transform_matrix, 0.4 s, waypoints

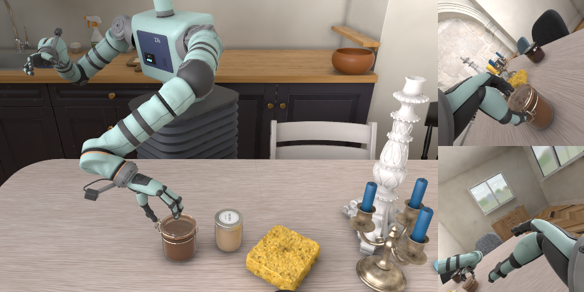R 468 -40 344, -5 98 -19, 100 6 6, 81, tips 13 -10 103, 18 89 104, 3 90 105. L 467 516 103, -19 33 -92, 46 -80 -38, 48, tips 13 -9 105, 18 -70 105, 4 -69 105. Camera 807 1040 606, -62 -63 -47, -71 70 0
right matrix: -0.070 0.996 -0.052 0.468 0.191 0.064 0.980 -0.040 0.979 0.059 -0.195 0.344; gripper: 0.081; thumb: 0.013 -0.010 0.103; index: 0.018 0.089 0.104; middle: 0.003 0.090 0.105
left matrix: 0.865 0.464 -0.193 0.467 0.502 -0.800 0.328 0.516 -0.002 -0.381 -0.925 0.103; gripper: 0.048; thumb: 0.013 -0.009 0.105; index: 0.018 -0.070 0.105; middle: 0.004 -0.069 0.105

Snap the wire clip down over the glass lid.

right matrix: -0.071 0.996 -0.051 0.467 0.190 0.064 0.980 -0.041 0.979 0.060 -0.194 0.344
left matrix: 0.860 0.464 -0.213 0.472 0.510 -0.799 0.318 0.508 -0.023 -0.382 -0.924 0.097; gripper: 0.034; thumb: 0.013 -0.018 0.104; index: 0.018 -0.062 0.105; middle: 0.004 -0.065 0.104
